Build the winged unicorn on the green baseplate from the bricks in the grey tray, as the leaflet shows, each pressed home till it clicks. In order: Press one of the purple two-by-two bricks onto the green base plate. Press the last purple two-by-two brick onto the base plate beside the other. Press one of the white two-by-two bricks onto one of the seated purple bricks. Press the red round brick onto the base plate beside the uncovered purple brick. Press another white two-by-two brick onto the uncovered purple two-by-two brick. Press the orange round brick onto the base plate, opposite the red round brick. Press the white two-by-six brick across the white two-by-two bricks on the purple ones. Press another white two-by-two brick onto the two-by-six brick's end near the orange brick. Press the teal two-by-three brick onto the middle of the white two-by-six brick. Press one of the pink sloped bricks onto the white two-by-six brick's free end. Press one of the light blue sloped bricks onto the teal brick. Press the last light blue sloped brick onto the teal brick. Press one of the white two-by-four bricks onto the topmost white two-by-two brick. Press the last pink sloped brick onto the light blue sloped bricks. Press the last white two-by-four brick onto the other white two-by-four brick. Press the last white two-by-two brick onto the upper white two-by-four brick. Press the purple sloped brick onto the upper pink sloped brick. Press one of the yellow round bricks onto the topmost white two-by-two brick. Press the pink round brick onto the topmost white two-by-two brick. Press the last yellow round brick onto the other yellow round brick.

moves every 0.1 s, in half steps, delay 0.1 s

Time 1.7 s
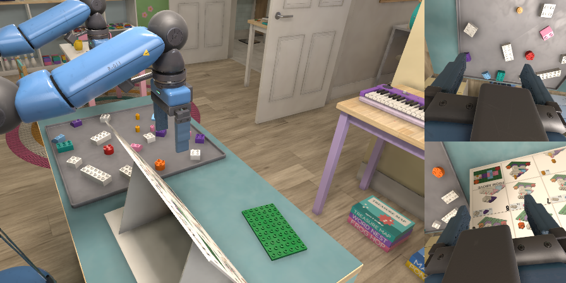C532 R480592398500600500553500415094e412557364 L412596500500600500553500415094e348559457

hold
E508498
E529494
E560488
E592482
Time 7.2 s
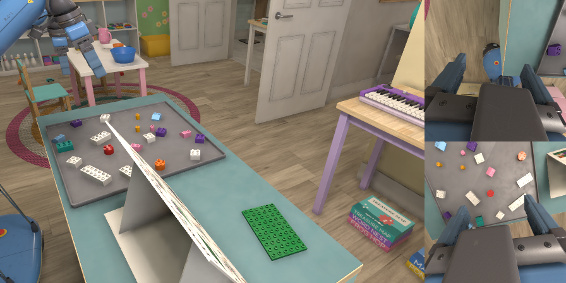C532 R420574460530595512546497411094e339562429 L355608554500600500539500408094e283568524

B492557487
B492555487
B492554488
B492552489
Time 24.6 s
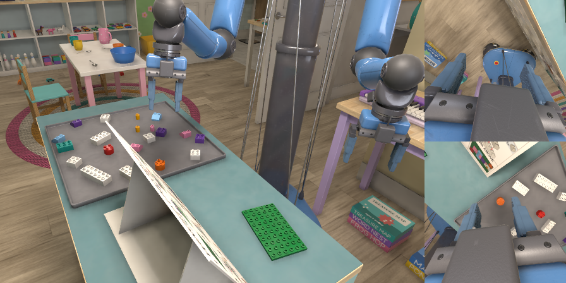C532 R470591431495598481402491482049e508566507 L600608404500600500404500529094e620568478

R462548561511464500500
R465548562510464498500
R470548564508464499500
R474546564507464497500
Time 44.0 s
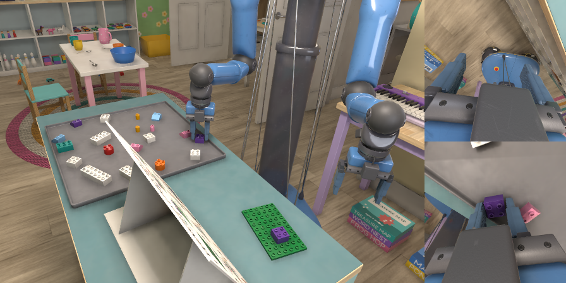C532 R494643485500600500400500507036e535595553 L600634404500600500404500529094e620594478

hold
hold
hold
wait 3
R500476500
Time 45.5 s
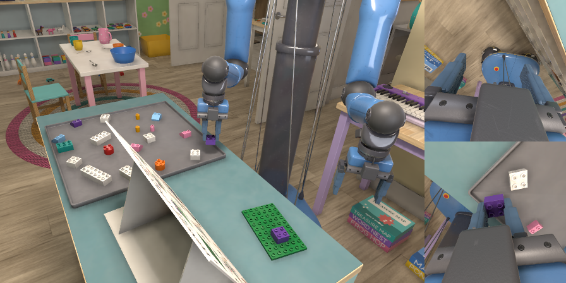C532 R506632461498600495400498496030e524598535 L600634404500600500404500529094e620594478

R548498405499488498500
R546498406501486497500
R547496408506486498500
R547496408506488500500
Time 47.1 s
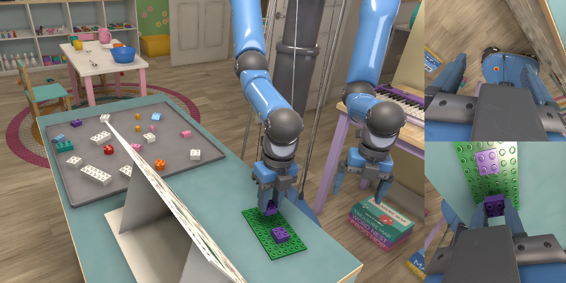C532 R540635392500600500407500464030e531572471 L600635404500600500404500529094e620594478

hold
hold
hold
hold
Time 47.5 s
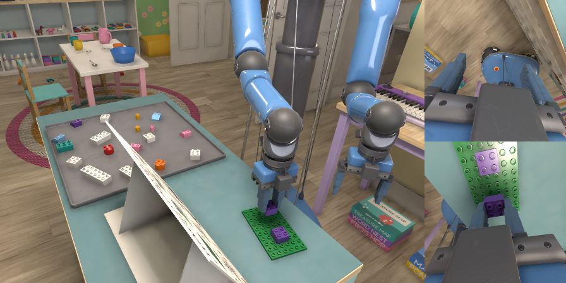C532 R540635392500600500407500464030e531572471 L600634404500600500404500529094e620594478

R498512501
R499526503
R499526503
R500520500
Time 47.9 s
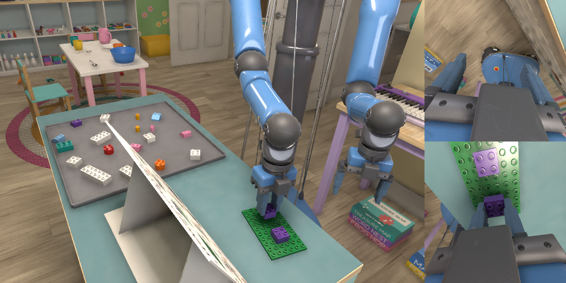C532 R540639392500600500407500464030e531572471 L600634404500600500404500529094e620594478

R499514498498500501500
R500510500
R501510502
R501510502
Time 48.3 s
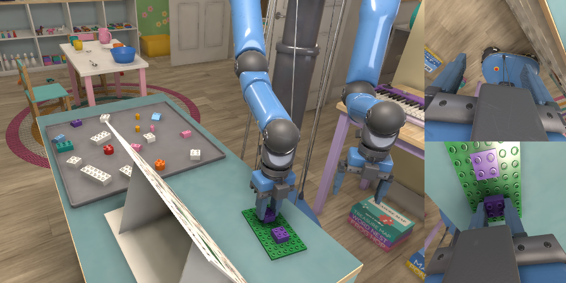C532 R540642392500600499407500464030e531572471 L600634404500600500404500529094e620594478

R501516502
R501522502
R501524502
hold
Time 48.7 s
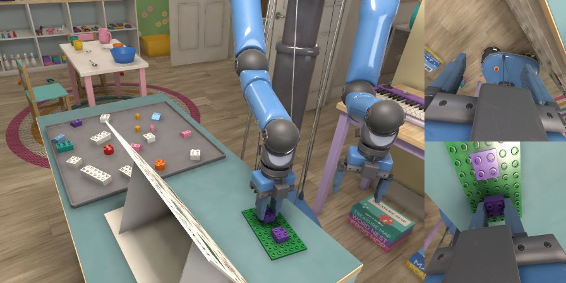C532 R540642392500600499407500464030e531571470 L600634404500600500404500529094e620594479

hold
R501512502
R501504502
R501502502
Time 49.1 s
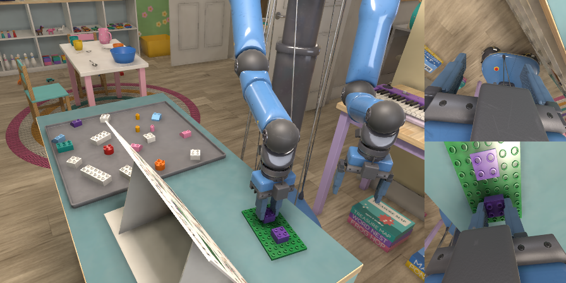C532 R540642392500600499407500464030e531571470 L600634404500600500404500529094e620594479

hold
R503500501
hold
hold
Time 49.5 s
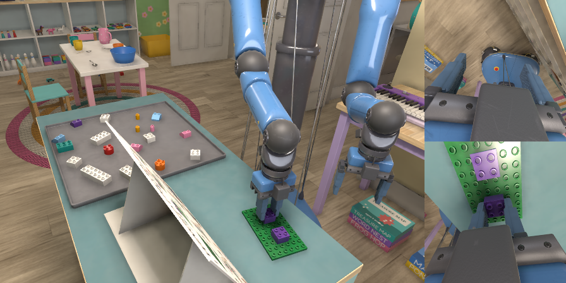C532 R540642392500600499407500464030e531572471 L600634404500600500404500529094e620594478

R500502500
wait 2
R498504501
R498508501
R498514501
R498518501
R498516501
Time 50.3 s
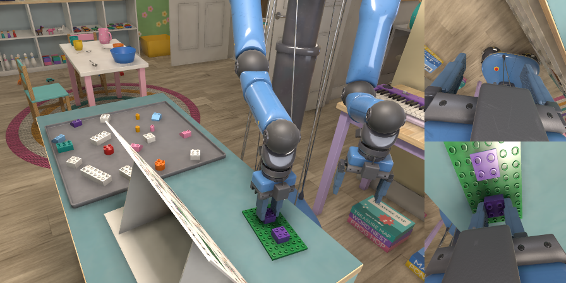C532 R540643392500600499407500464030e531572471 L600634404500600500404500529094e620594478

hold
hold
R498508501
R498500501500500500510
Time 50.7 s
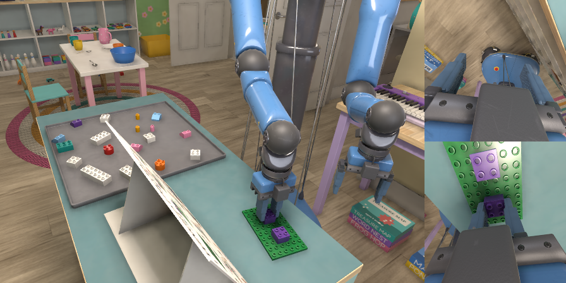C532 R540643392500600499407500465030e531571471 L600634404500600500404500529094e620594479

R498500501500500500509
hold
hold
R500494500
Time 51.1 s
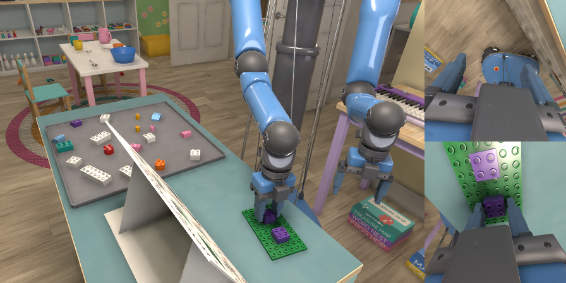C532 R540643392500600499407500465039e531572471 L600634404500600500404500529094e620594478

R500474500
R498456505500502500500
R478456531500506500500
R456466561502510499508
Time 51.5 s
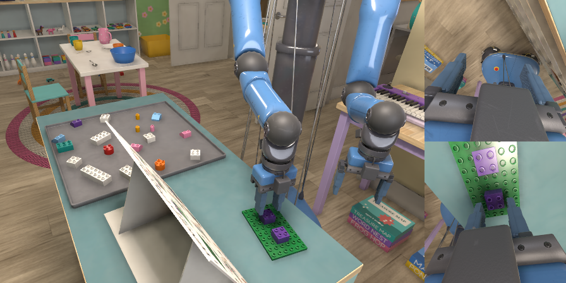C532 R539637393500600499406500466039e531573472 L600634403500600500404500529094e620594478

R444478579502512499500
R439488588500512500500
R436496591500512500500
R435498589503512501500
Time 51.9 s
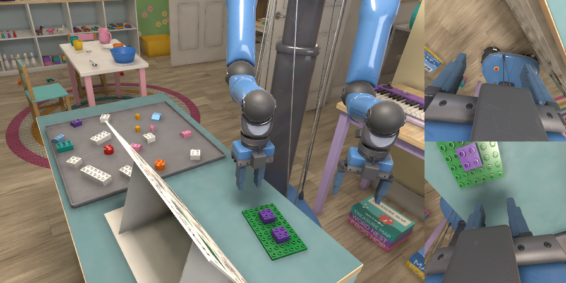C532 R527632411500600499403500474043e526585488 L600634404500600500404500529094e620594478

R437498588503512501500
R437498588500512500500
R437498588496512502500
R436498587493512503500
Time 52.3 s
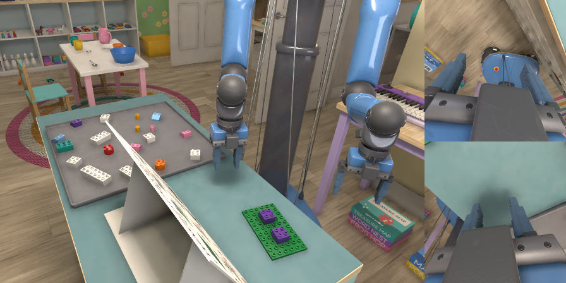C532 R511631432500600497401500484047e521594510 L600634403500600500404500529094e620594478

R435498589494514502500
R437500588498514501500
R439506583501512502500
R446512574503510501500
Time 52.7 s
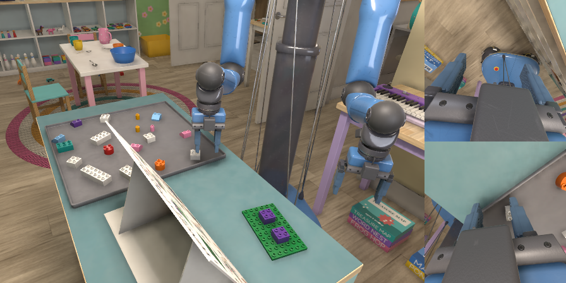C532 R497631452499600494400498494047e522597527 L600634404500600500404500529094e620594478

R463518552508508499500
R482520529510504498500
R494512511508502499500
R499504503
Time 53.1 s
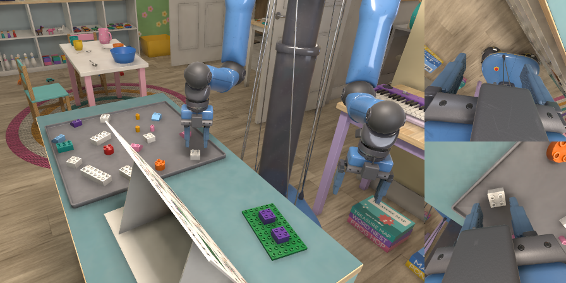C532 R492635459500600500400500498047e522598530 L600634404500600500404500529094e620594478

R499500498500500500500
R500500500
hold
hold
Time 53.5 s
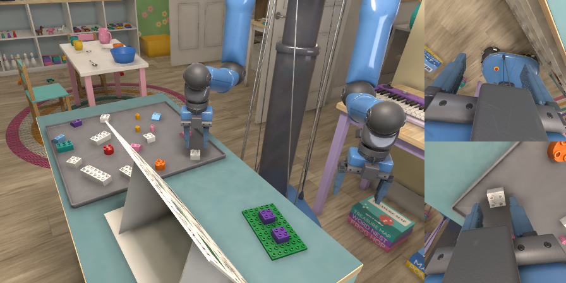C532 R492635459500600500400500498047e522598530 L600634404500600500404500529094e620594478

hold
R498522501
R496544502
R496546502
R498536501
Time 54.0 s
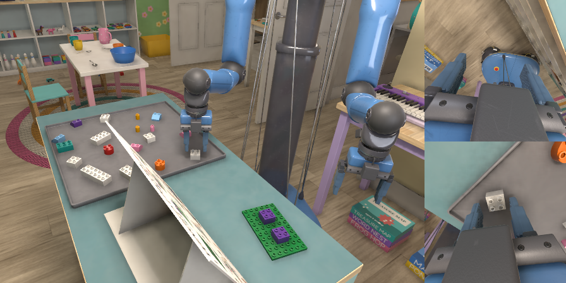C532 R491641459500600500400500498047e523598531 L600634404500600500404500529094e620594478

R501520502
R501506502
hold
R500500500500500500460
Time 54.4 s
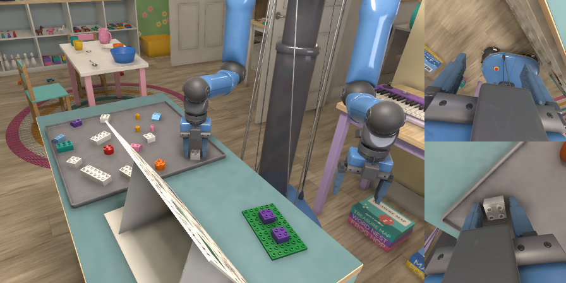C532 R491645460500600500400500498047e523598532 L600634404500600500404500529094e620594478

R500500500500500500460
R500498500500500500460
hold
R500500500500500500467
hold
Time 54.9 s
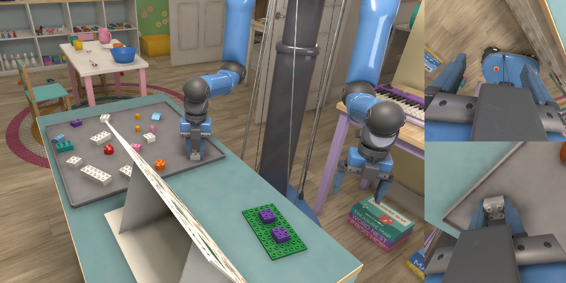C532 R491645460500600500400500498030e523598532 L600634404500600500404500529094e620594478

hold
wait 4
R500476500
R502454495500498500500
R518450471500494500500
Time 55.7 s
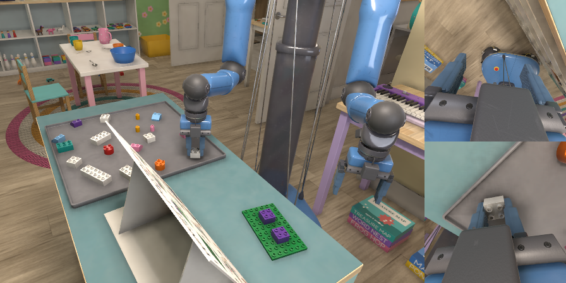C532 R491640459500600500400500497030e523598531 L600634404500600500404500529094e620594478

R540458445500492500500
R554474426500490500500
R561488417500488500500
R563494412499488498500
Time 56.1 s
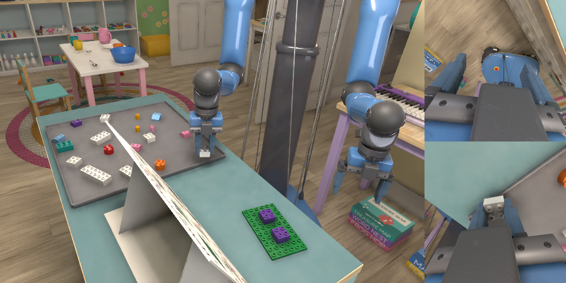C532 R502634444499600500401499490030e520596519 L600634404500600500404500529094e620594478

R563494412499488498500
R564496413499488498500
R564496413500488500500
R563496412500488500500
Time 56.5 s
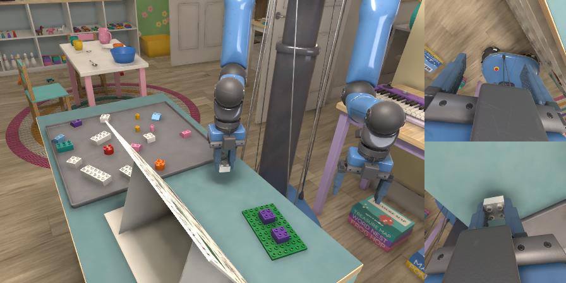C532 R516633425500600501402500480030e522592502 L600634404500600500404500529094e620594478

R563496412497488499500
R562496414497488499500
R562498414499488498500
R559502418499488498500
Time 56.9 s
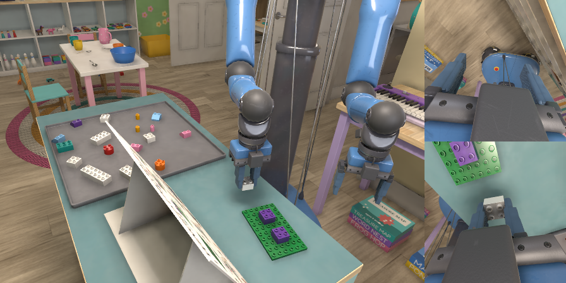C532 R531633405500600501404500471030e527583484 L600634404500600500404500529094e620594478

R553508424498490501500
R539516443498492501500
R523520467497494499500
R509514485
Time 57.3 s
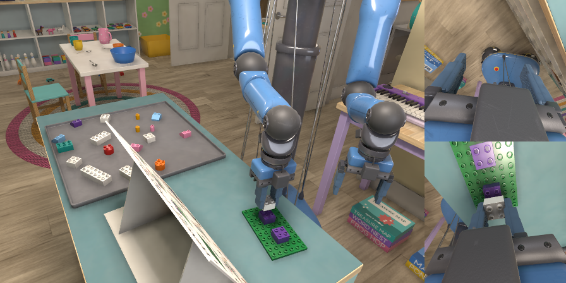C532 R540636392500600500406500465030e531573472 L600635403500600500404500529094e620594478

hold
hold
hold
hold
